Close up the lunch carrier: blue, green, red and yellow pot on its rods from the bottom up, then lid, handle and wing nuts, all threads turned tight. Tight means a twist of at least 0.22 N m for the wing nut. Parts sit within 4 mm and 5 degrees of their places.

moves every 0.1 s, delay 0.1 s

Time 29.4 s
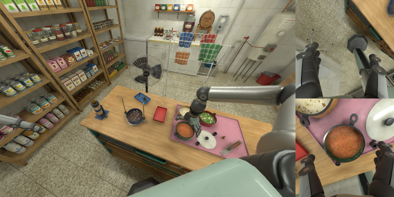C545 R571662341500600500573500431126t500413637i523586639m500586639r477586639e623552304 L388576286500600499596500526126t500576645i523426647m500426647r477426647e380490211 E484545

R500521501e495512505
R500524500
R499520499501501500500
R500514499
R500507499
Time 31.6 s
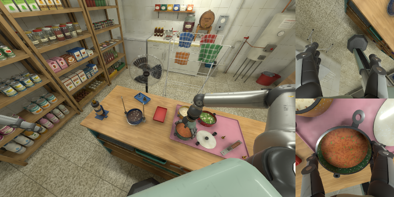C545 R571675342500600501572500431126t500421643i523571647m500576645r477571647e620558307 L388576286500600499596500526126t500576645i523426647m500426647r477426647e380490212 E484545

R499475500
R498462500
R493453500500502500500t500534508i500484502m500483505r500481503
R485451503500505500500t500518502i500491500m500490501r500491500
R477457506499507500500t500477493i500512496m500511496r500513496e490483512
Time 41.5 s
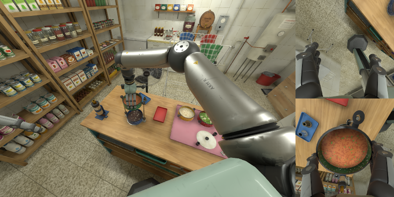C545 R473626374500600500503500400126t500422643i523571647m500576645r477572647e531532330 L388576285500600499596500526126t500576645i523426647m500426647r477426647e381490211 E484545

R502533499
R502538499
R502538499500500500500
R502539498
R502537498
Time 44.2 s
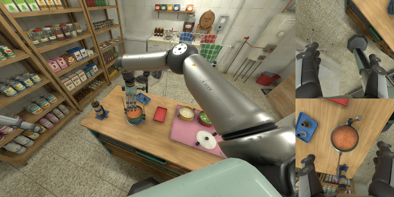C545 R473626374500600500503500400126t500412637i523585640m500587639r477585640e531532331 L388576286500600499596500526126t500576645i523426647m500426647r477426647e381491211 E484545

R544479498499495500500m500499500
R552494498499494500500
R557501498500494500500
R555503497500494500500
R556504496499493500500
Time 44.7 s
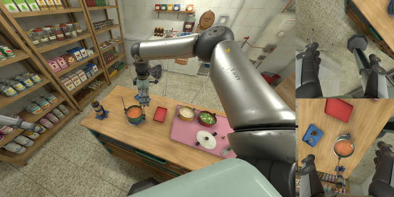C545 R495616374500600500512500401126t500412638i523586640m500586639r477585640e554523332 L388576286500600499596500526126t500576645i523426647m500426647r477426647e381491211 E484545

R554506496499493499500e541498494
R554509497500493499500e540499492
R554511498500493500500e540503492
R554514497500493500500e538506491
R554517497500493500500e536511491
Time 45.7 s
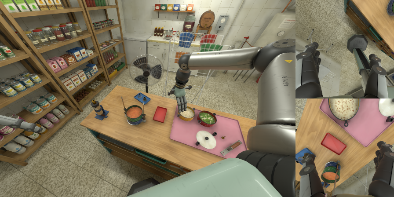C545 R552631372500600500539500408126t500412638i523586640m500586639r477585640e600530321 L388576286500600499596500526126t500576645i523426647m500426647r477426647e380491211 E484545

R551521497500492500500e528520484
R551520497500492499500e524520485
R552520497500492499500
R549519497500492500500e519518485
R550520497500492500500e519518484
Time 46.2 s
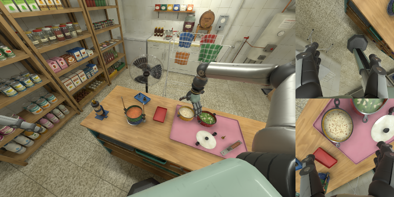C545 R580643371500600500553500415126t500412638i523586640m500586639r477585640e615541312 L388576286500600499596500526126t500576645i523426647m500426647r477426647e380491211 E484545

R551520497500492500500e514518487
R550520497501492500500
R549520497501493500500
R550519497500493499500e506513493 Le500498502
R545517497500493499500e503513497
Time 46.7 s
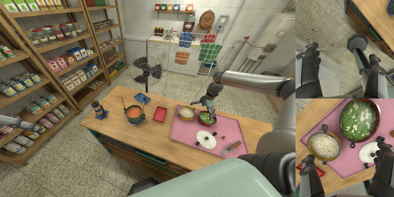C545 R608654370499600500564500424126t500412638i523586640m500586639r477585640e623549304 L388576286500600499596500526126t500576645i523426647m500426647r477426647e380490211 E484545

R539515497500493500500
R529511498501495500500
R518506498501497500500
R509502499
hold
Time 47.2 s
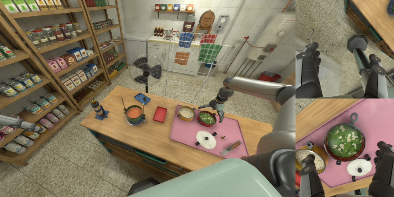C545 R626662369499600500572500431126t500412638i523586640m500586639r477585640e624554303 L388576286500600499596500526126t500576645i523426647m500426647r477426647e380490211 E484545

hold
hold
hold
R499499498
R497499498
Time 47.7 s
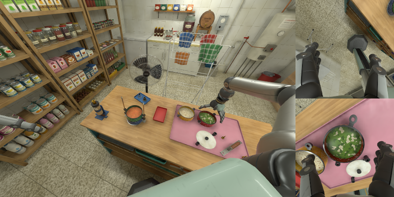C545 R627662369500600500572500431126t500412638i523586640m500586639r477585640e624554303 L388576286500600499596500526126t500576645i523426647m500426647r477426647e380490211 E484545

hold
R498499499
hold
hold
hold
hold
hold
R499498499
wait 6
R500506499
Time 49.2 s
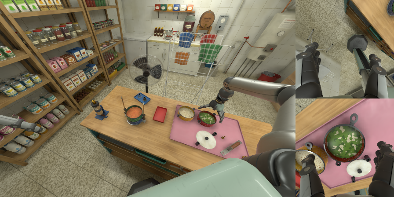C545 R626662369500600500572500431126t500412638i523586640m500586639r477585640e624554303 L388576286500600499596500526126t500576645i523426647m500426647r477426647e380490211 E484545

R500514500
R500521500
R500523500
R499520499
R500514499
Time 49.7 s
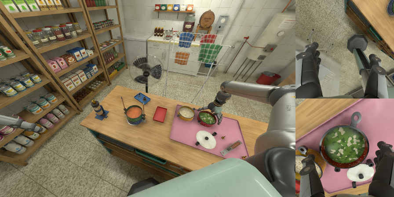C545 R626671370499600500572500431126t500412638i523586640m500586639r477585640e621558306 L388576286500600499596500526126t500576645i523426647m500426647r477426647e380490211 E484545

R500507499
hold
hold
hold
Rt500505503i500498501m500499500r500498501
Rt500509505i500494503m500496503r500495503
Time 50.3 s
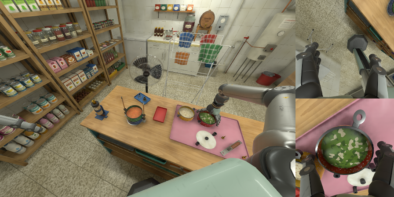C545 R626676370499600500572501431126t500412638i523586640m500586639r477585640e620560307 L388576286500600499596500526126t500576645i523426647m500426647r477426647e380490211 E484545

Rt500511506i500491505m500493505r500492505
Rt500512505i500489506m500490506r500490506
Rt500510503i500491504m500489505r500489504
Rt500496498i500491502m500499500r500490502
Rt500501501i500501500m500496502r500499501
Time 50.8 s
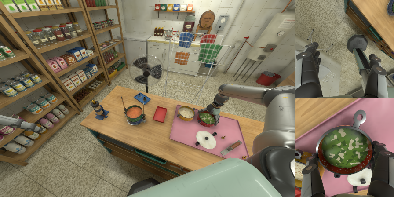C545 R627675370499600500572500431126t500423643i523574645m500579644r477574645e620560307 L388576286500600499596500526126t500576645i523426647m500426647r477426647e380490211 E484545

Rt500514506i500498501m500491504r500497502
Rt500529509i500491504m500487505r500492504
Rt500531508i500487504m500485505r500488504
Rt500533508i500484505m500480507r500483505
hold
R500498498
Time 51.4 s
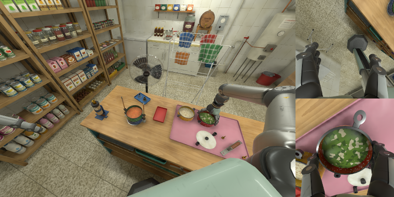C545 R627675370499600500572501431126t500424644i523573646m500578644r477574646e620560307 L388576286500600499596500526126t500576645i523426647m500426647r477426647e380490211 E484545

R500491498t500532508r500484505
R499481498
R497466500
R493453499
R481449499500503500500
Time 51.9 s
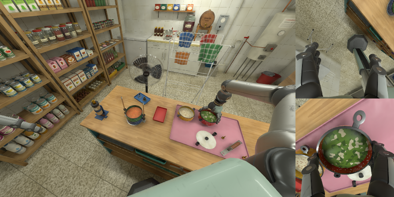C545 R626666369500600500572501431126t500423644i523572647m500578645r477573646e622557304 L388576286500600499596500526126t500576645i523426647m500426647r477426647e380490211 E484545

R469453499500505500500
R457463501500507500500
R449471502500508500500
R448476501499509500500
R446476501500509500500
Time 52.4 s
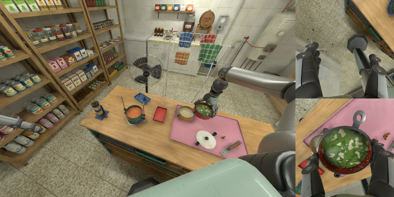C545 R606646370500600501564500423126t500423644i523572647m500578645r477573646e625550302 L388576286500600499596500526126t500576645i523426647m500426647r477426647e380490211 E484545

R447476500500509500500
R446476500500509501500e480484520
R447476500500509501500e477476521
R447475501500509500500e474477522
R447476501500509500500e473479521
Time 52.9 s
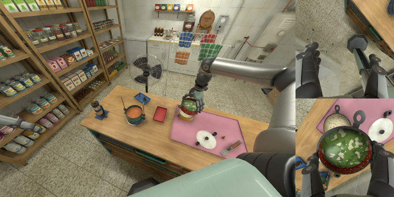C545 R577634371500600501549501413126t500423644i523572647m500578645r477573646e617543310 L388576286500600499596500526126t500576645i523426647m500426647r477426647e380490211 E484545

R448477500500509500500e471481520
R447476500500509500500i500485505r500486505e467479520
R449476500500509500500e466479518
R448476500500508501500e463477516
R447476500500509501500e459477515
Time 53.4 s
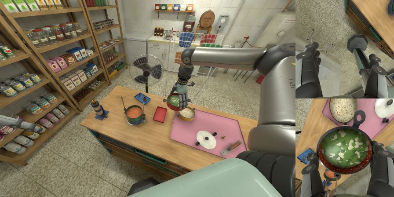C545 R549622372500600500534500406126t500423644i523573647m500578645r477574647e601532320 L388576286500600499596500526126t500576645i523426647m500426647r477426647e380490211 E484545

R447478501500509500500e458484515
R447481501500508500500e455484513
R445483501500507501500e453483510
R446485501501507500500e452489509
R444490500501507500500e449497509
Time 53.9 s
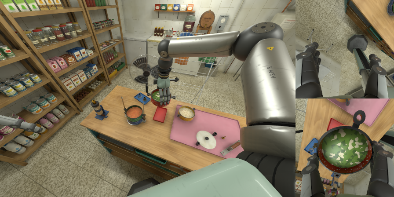C545 R520613373500600500519500402126t500423644i523573647m500577645r477574647e579521327 L388576286500600499596500526126t500576645i523426647m500426647r477426647e381490211 E484545

R443493500500506501500e448501508
R444496501500505501500e445499503
R445497501500505500500e441499499
R447498500501505500500e442504497
R447499500501504501500e443509495
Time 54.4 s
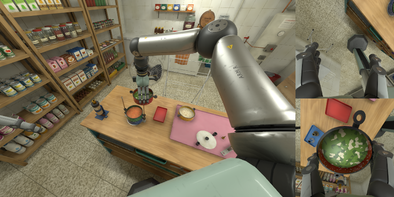C545 R489611374501600500508500400126t500423644i523573647m500577645r477574647e551520330 L388576285500600499596500526126t500576645i523426647m500426647r477426647e381490211 E484545

R459509500501503501500e454516496
R473518500500502501500e466520498
R488520500e481517500
R498516500501501500500
R503508499
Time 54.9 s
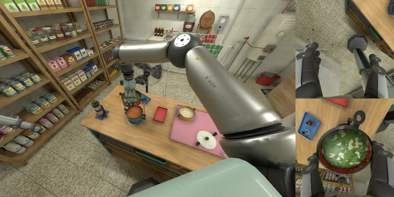C545 R472619375500600500503500400126t500423644i523573647m500577645r477574647e530527329 L389576286500600499596500526126t500576645i523426647m500426647r477426647e382490211 E484545

hold
hold
hold
hold
hold
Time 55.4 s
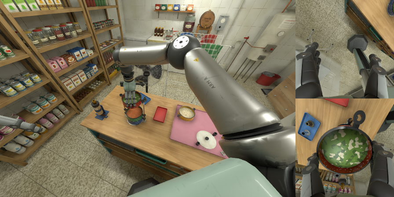C545 R472620375500600500503500400126t500423644i523573647m500577645r477574647e530528329 L388576285500600499596500526126t500576645i523426647m500426647r477426647e381490211 E484545

Rt500533508r500486504
hold
hold
R502498498
hold
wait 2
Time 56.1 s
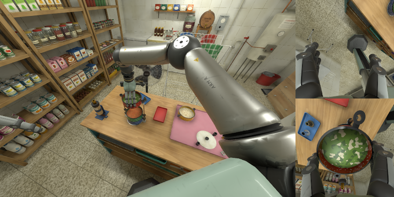C545 R472621375500600500503500400126t500423644i523573647m500577645r477573647e530528329 L388576285500600499596500526126t500576645i523426647m500426647r477426647e381490211 E484545

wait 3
R504498499
hold
hold
R502497498
hold
Rt500534508r500487504
hold
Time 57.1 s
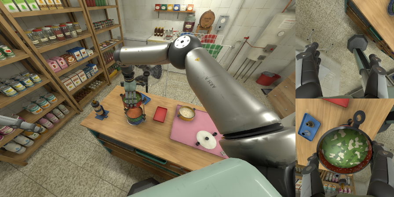C545 R473621375500600500503500400126t500423644i523573647m500578645r477574647e531528329 L388576285500600499596500526126t500576645i523426647m500426647r477426647e381490211 E484545

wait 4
R502502499
R502505499
R502506499
R501505499
R502507499
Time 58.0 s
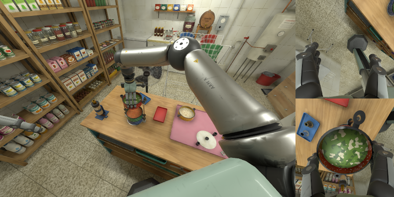C545 R473623375500600500503500400126t500423644i523573647m500578645r477574646e530530330 L388576285500600499596500526126t500576645i523426647m500426647r477426647e381490211 E484545

R502510498
R502519498
R501529498
R501535499
R502535499
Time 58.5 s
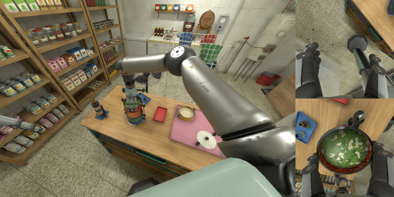C545 R473635375500600500503500400126t500423644i523573647m500578645r477574646e529536331 L388576286500600499596500526126t500576645i523426647m500426647r477426647e381490211 E484545

R502530498
R502524498
R502516498
R502509499
R501503499r500488504
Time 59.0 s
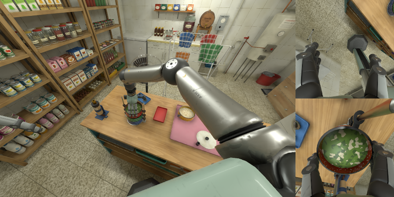C545 R473650375500600500503500400126t500423644i523573647m500578645r477574646e528546331 L388576285500600499596500526126t500576645i523426647m500426647r477426647e381490211 E484545

R501499499
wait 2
Rt500517506i500492503m500490504r500494502
Rt500501500i500500501m500500501r500500501
R502498499t500499500i500501500m500501500r500501500
R502496499
R501490499t500499500m500499499r500500499
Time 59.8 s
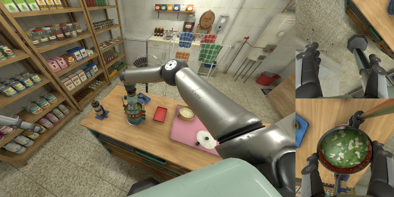C545 R473650375500600500503500400126t500421643i523575647m500580644r477576646e527547332 L388576286500600499596500526126t500576645i523426647m500426647r477426647e381490211 E484545

R501481499i500501499m500501499
R502468499t500496498i500505497m500505497r500505497
R502458498t500493495i500509494m500508494r500508495
R502451499t500492494i500510494m500508494r500509494
R504448499m500505496e502468494
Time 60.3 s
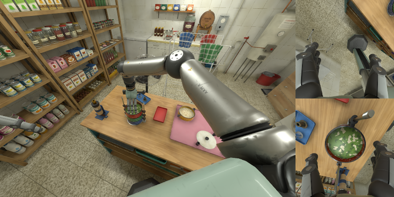C545 R472635375500600501503501400126t500417641i523580643m500584640r477581642e530539331 L388576286500600499596500526126t500576645i523426647m500426647r477426647e381490211 E484545

R515453500499498500500m500502499
R528462501499495500500t500498499m500499501
R543479502499493500500i500501499r500501500
R553494503500492500500
R558502503500492500500
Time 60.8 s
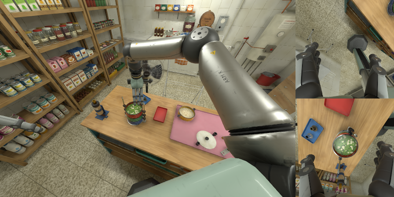C545 R486616376500600500511500401126t500412637i523585640m500587639r477586639e542524331 L388577286500600499596500526126t500576645i523426647m500426647r477426647e381490211 E484545

R557503503499492500500
R556504503499491500500
R554507502500491500500e538497496
R552511503500491500500e538504496
R552515503500490500500e537513498
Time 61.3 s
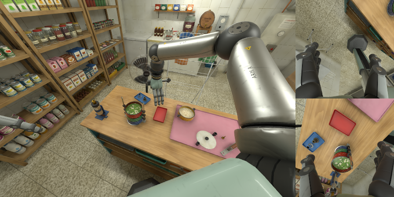C545 R516619378500600500527500404126t500412637i523586639m500586639r477586639e567521330 L388576286500600499596500526126t500576645i523426647m500426647r477426647e381490211 E484545

R552521503500490500500e535517498
R551526503500490500500e533521497
R547528502500490500500e529523497
R547530502500490500500e528526496
R545529502500490500500e523524496
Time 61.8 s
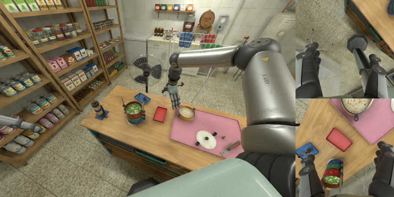C545 R542632380499600500545500411126t500412637i523586639m500586639r477586639e586530328 L388576286500600499596500526126t500576645i523426647m500426647r477426647e380491211 E484545

R545530502500490499500e522526495
R545530502501490500500e521525494
R545530502500490500500e519523493
R546530502500490500500e514522494
R544529502500490500500e514524494
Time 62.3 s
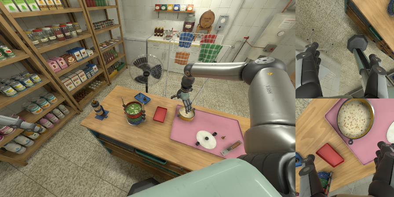C545 R567649382499600499561500421126t500412637i523586639m500586639r477586639e599543324 L388576286500600499596500526126t500576645i523426647m500426647r477426647e380490211 E484545

R540526502501490500500
R536524501501492500500
R526517501501494500500
R517511500500496500500
R507504500
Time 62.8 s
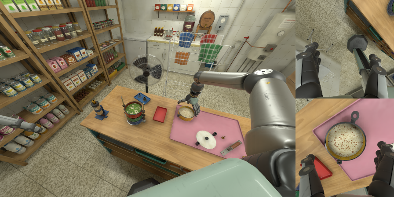C545 R585662383499600500572500431126t500412637i523586639m500586639r477586639e605552321 L388576286500600499596500526126t500576645i523426647m500426647r477426647e380490211 E484545

hold
hold
hold
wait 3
R499499499
R498499499
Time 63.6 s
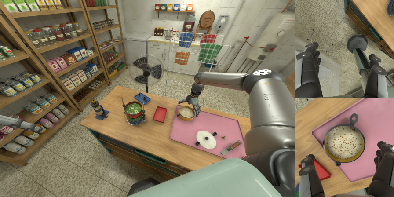C545 R586663384499600499573500431126t500412637i523586639m500586639r477586639e605553321 L388576286500600499596500526126t500576645i523426647m500426647r477426647e380490211 E484545

hold
hold
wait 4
R500506499
R501513500501500499500
R501519501
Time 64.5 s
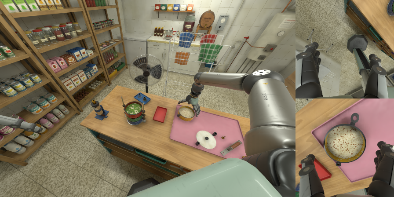C545 R586664384499600499573500431126t500412637i523586639m500586639r477586639e604553321 L388576286500600499596500526126t500576645i523426647m500426647r477426647e380490211 E484545

R500522501
R500520499
R500515498
R500507499
R500501499
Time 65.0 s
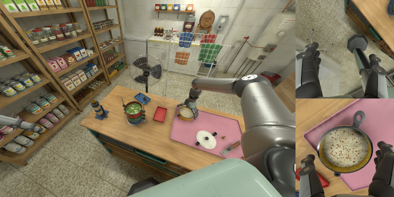C545 R586675384500600500573500431126t500412637i523586639m500586639r477586639e601559323 L388576286500600499596500526126t500576645i523426647m500426647r477426647e380490211 E484545

hold
hold
Rt500502501i500499501m500498501r500498501
Rt500506504i500495504m500494504r500494504
Rt500509506i500492506m500491506r500491506
Rt500511506i500489506m500489506r500489506
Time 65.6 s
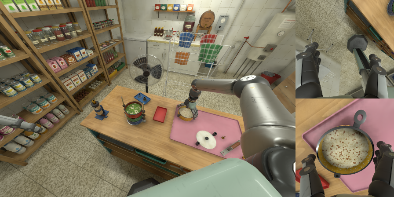C545 R586675384500600500573500431126t500415639i523584641m500583641r477583641e601560323 L388576286500600499596500526126t500576645i523426647m500426647r477426647e380490211 E484545

Rt500512504i500488504m500489504r500488504
Rt500511503i500492502m500500499r500494502
Rt500495498m500501500
Rt500504503i500495503m500495503r500493503
Rt500516506i500488504m500487505r500486504
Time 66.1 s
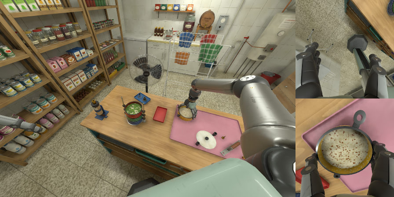C545 R586675384500600500573500431126t500420642i523573646m500580643r477574646e600560323 L388576286500600499596500526126t500576645i523426647m500426647r477426647e380490211 E484545

Rt500530509i500484505m500484506r500483505
Rt500529508i500486504m500487504
Rt500532508i500483503m500484505r500482503
R500498499
R500492499m500484506r500481504
R499482499
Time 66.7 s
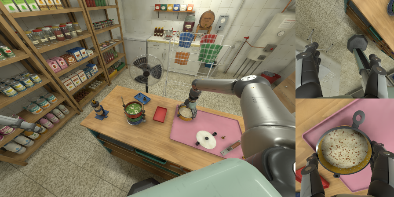C545 R586675384500600500573500431126t500422643i523571646m500576645r477571646e601560323 L388576286500600499596500526126t500576645i523426647m500426647r477426647e380490211 E484545

R498468499
R496456498
R488451497500503500500
R479451497500505500500
R468457497500508500500
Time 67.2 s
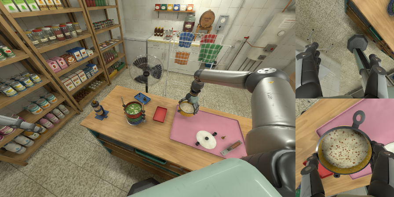C545 R583655384500600501571500429126t500422643i523571646m500577645r477571646e605551320 L388576286500600499596500526126t500576645i523426647m500426647r477426647e380490211 E484545

R460464496500510500500
R455467495500511500500
R456468495500511500500
R454468495500511500500e478482511
R455468494500511500500e473477512
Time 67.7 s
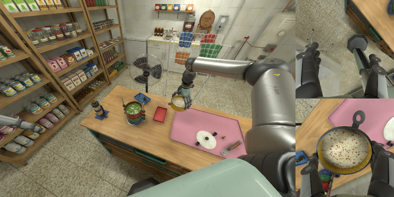C545 R561637382500600501555501417126t500422643i523571646m500577645r477571646e602543322 L388576286500600499596500526126t500576645i523426647m500426647r477426647e380490211 E484545

R457469494500511500500e471476511
R456469495500511500500e471477509
R455468495500511501500e468475508
R455470495500511501500e465475507
R453472495500511500500t500531508m500485505r500480504e461476506
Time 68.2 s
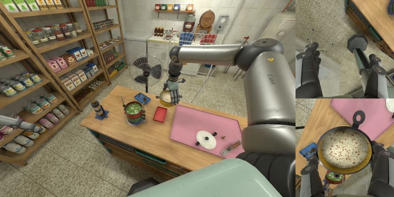C545 R537621380500600501537501407126t500422643i523571646m500577645r477571646e588530327 L388576286500600499596500526126t500576645i523426647m500426647r477426647e381490211 E484545

R453476495500510500500e460483506
R450480495500509501500e457485505
R449485494500509501500e455490505
R448490494500508500500e454497505
R449494494500507500500e454502504
